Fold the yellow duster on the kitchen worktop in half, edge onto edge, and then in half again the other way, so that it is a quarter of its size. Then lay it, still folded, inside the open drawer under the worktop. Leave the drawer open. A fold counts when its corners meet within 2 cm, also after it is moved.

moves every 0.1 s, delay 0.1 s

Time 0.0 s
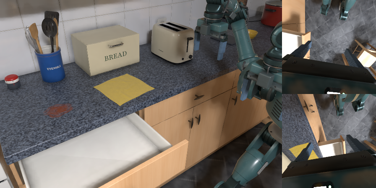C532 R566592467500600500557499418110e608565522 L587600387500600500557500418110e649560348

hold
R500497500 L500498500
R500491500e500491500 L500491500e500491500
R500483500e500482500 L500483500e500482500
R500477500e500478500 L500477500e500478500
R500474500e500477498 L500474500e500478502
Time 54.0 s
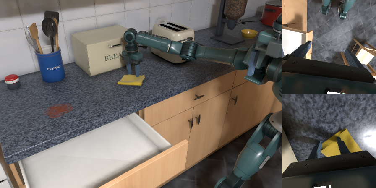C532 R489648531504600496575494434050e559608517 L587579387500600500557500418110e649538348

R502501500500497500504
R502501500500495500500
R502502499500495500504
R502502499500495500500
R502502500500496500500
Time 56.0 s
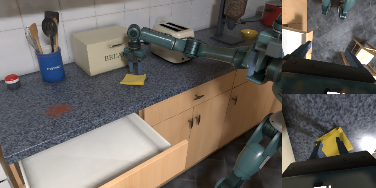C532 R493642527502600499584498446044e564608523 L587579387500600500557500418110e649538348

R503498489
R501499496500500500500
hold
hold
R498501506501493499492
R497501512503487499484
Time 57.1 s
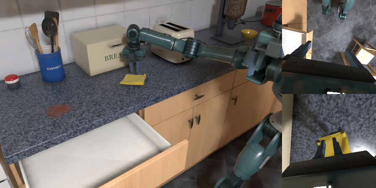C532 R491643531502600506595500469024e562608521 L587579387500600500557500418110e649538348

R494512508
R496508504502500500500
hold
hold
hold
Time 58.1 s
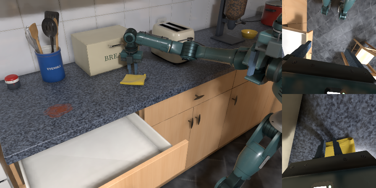C532 R489648535503599511596500473024e560608518 L587579387500600500557500418110e649538348

R500505500
R500505500
R500500500
hold
hold
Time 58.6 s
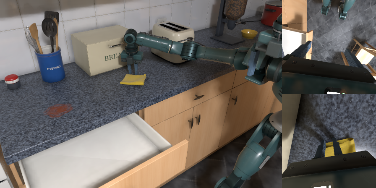C532 R489648535503599510596500473024e560609518 L587579387500600500557500418110e649538348

hold
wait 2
R500501500
R500503500
hold
hold
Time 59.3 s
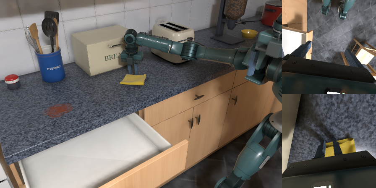C532 R489649535503599510596500473024e560609519 L587579387500600500557500418110e649538348

hold
R501503500500500500493
R502503499500500499490
R502503499500500499490
R502503499500500500493
R503503500
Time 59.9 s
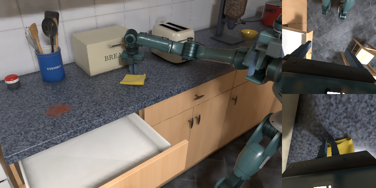C532 R490649535504599510596499473013e561609519 L587579387500600500557500418110e649538348

R502502500500500500495
R502502500
R502502499
R502502499
hold
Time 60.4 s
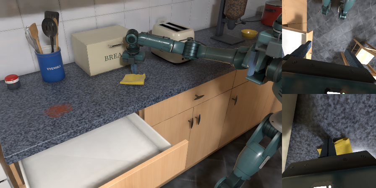C532 R491649534504599510596499473002e563609522 L587579387500600500557500418110e649538348

hold
hold
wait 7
R499494499
R497486498
R495482496
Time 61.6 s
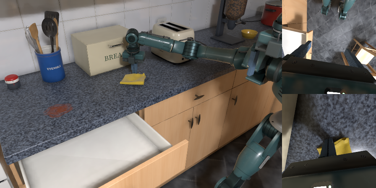C532 R491647534504599510596499473002e563609521 L587579387500600500557500418110e649538348

R494483493
R492485491
R491488490
R494493493
R498497498
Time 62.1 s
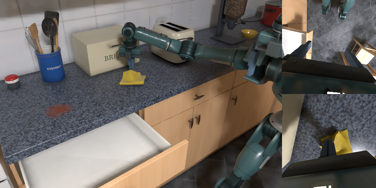C532 R487638530504599510596499473002e557606515 L587579387500600500557500418110e649538348

hold
hold
hold
R506503499499499500500
R511505498499498501500
R510507500500498501500
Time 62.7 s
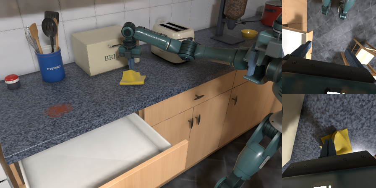C532 R488639529503599510596499474002e557606515 L587579387500600500557500418110e649538348

R505509503500498500500
R500511505
R497511506499498500500
R497510506
R497509505500498500500
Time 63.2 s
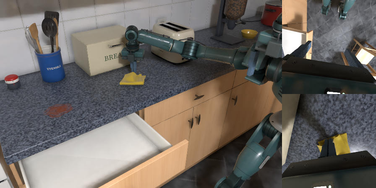C532 R490644531503600509597500477002e561608520 L587579387500600500557500418110e649538348

R497508504
R496507503
hold
R499501500
hold
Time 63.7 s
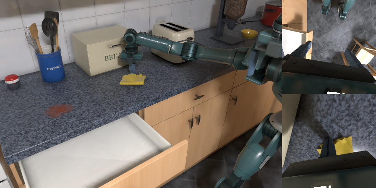C532 R488648533503600509598499479002e560609518 L587579387500600500557500418110e649538348

hold
R497493498501498501500
R493486496502494502500
R489488493502490502500
R486495491502488502500
R487503493501489502500
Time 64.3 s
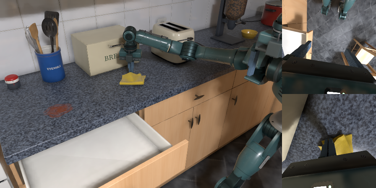C532 R485643531499599512599503489002e557608515 L587579387500600500557500418110e649538348

R491508496501492501500
R495510498500496501500
R499510500
hold
hold
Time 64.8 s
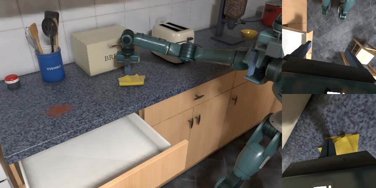C532 R482647529496599512600504499002e557609514 L587579387500600500557500418110e649538348

R500500500
hold
R500500500500501499500
R498497498502507497500
R496495496505513495500
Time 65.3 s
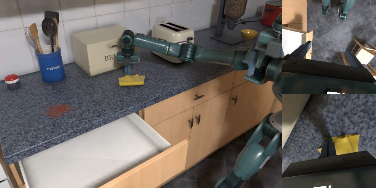C532 R482647529497599513600503497002e557609514 L587579387500600500557500418110e649538348

R495499495506516496500
R495504496505515498526
R497504498503509499500
hold
hold
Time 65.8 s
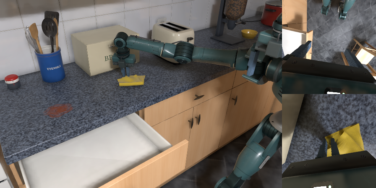C532 R480647527506598520597499475018e549604501 L587579387500600500557500418110e649538348

hold
hold
R500499500
R501493500
R503487500500500500512
R508490502498500500500
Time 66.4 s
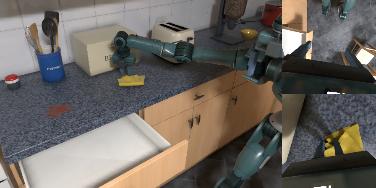C532 R480645527505598520597500475028e550603501 L587579387500600500557500418110e649538348

R512496504496500500523
R513501505495499500500
R512501504494498500519
R512501504494498500500
R511502504495499501500
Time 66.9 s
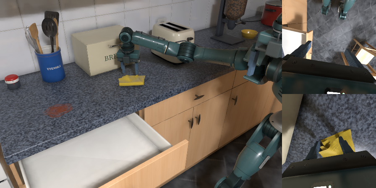C532 R486644529505599512597498477066e555607511 L587579387500600500557500418110e649538348

hold
R502500500499500500500
hold
hold
R500500501499500500505
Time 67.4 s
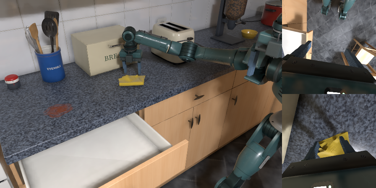C532 R488644530505600508597497478067e558609516 L587579387500600500557500418110e649538348

R500502502499499500500
R500504502498499501500
R501505502498499502500
R501505502498499502500
R500505501
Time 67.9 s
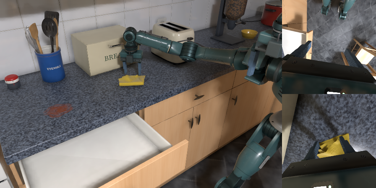C532 R489646531503600506598498479071e559609517 L587579387500600500557500418110e649538348

R500505501
R500505500
R500504500
R500503500
R500503500
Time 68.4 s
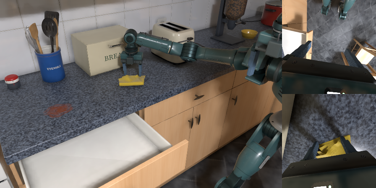C532 R489649531502600505598499479072e560610518 L587579387500600500557500418110e649538348

R500504500
R500500500
hold
hold
hold
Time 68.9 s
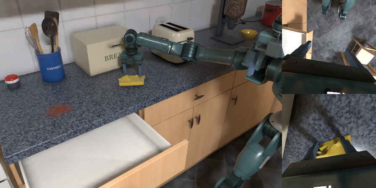C532 R489649531502600505598499479072e560610518 L587579387500600500557500418110e649538348

hold
hold
R500501500
R500502500
R500502500
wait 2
R500502500500500500503
R501502500500499500500
R502503500500499500507
R502502500500499500500
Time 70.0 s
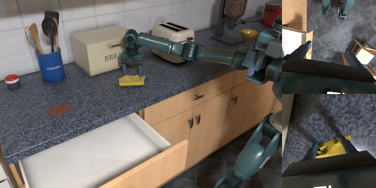C532 R489649531502600505598499480078e561610519 L587579387500600500557500418110e649538348

R501502501500498500503
R502502501
R502502500500499500504
R502503500500499500500
hold
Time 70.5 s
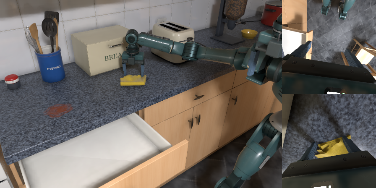C532 R490649531502600504598499482085e562610521 L587579387500600500557500418110e649538348

hold
R499502500500499500500
hold
hold
R499500502501500504500
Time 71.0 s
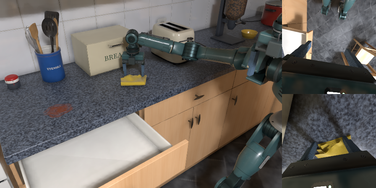C532 R490649531502600504599499483085e562610521 L587579387500600500557500418110e649538348

R499499501502500507491
R501499499502497506500
R502500496501494503500
R501501497500496500500
R500503499499498498500
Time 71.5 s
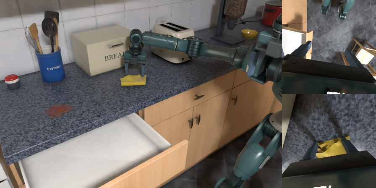C532 R491648531495600506599506488076e568608527 L587579387500600500557500418110e649538348

R500504500499500496500
R500504500499500495500
R500504500499500496500
hold
hold
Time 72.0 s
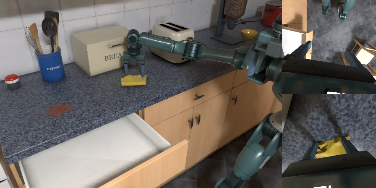C532 R491649530502600504599499489076e564610523 L587579387500600500557500418110e649538348

hold
R500502500501499500504
R501502500501499500507
R502502501500499500500
R502502501
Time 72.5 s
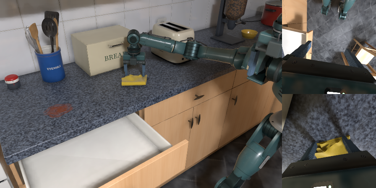C532 R492649530501600505599499490083e564610523 L587579387500600500557500418110e649538348

hold
hold
R500502500
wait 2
R500496500
R499489500500499500490
R497488500502498500489
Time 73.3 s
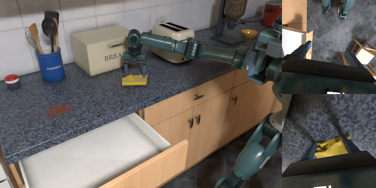C532 R492648531502600505600499490083e565610524 L587579387500600500557500418110e649538348

R494491499503498500475
R492495498504497500500
R491498498504497500478
R491500498504496500500
R491500499505496500481
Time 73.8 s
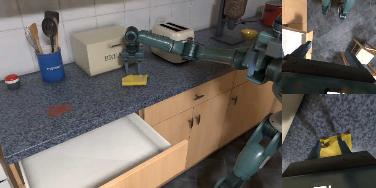C532 R489644530501599510600500495050e561609519 L587579387500600500557500418110e649538348

R491501499505497500500
R491501498504497500500
hold
R498500500501499500500
hold
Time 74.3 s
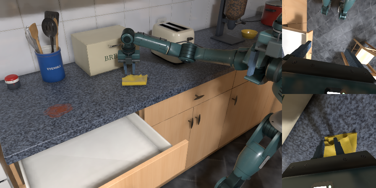C532 R484644529500598517600500501031e557609514 L587579387500600500557500418110e649538348

hold
R502503498500499500497
R504506497499499500500
R503507498
R501507499
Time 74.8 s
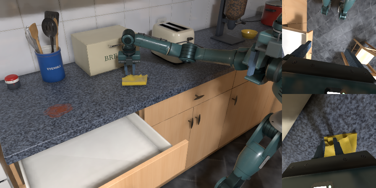C532 R485645528500598517600500502028e558610516 L587579387500600500557500418110e649538348

R500505500
R500502500
hold
hold
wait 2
R501500500500500500490
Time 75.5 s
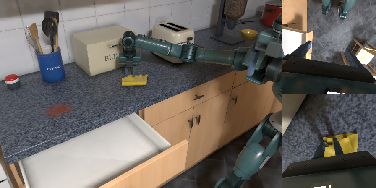C532 R485647528500599517600500502028e559611516 L587579387500600500557500418110e649538348

R503500500500500500490
R504500501500500500490
R504500500500500501491
R503500499
R503500500500500500495
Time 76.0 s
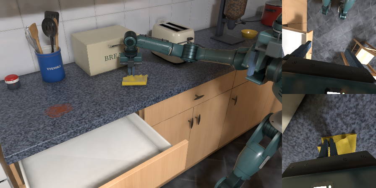C532 R487648528499599517600500502007e560611518 L587579387500600500557500418110e649538348

R503500500
R504500500
hold
hold
hold
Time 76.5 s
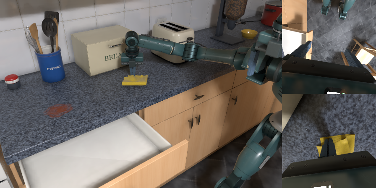C532 R489648528499599517600500502002e562611521 L587579387500600500557500418110e649538348

R500490500
R502481500500501500500
R507478500499504500500
R512481502497508500500
R518487505497513500500
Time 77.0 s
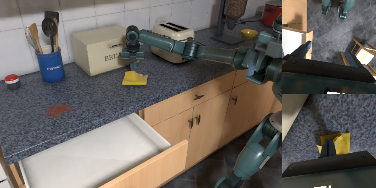C532 R491640528500599516600500498002e562609521 L587579387500600500557500418110e649538348

R520493505499516500500
R513496503500511500500
hold
hold
R500501500
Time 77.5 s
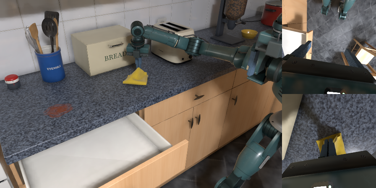C532 R497637530503599514598500480002e567606527 L587579387500600500557500418110e649538348

hold
hold
hold
hold
hold
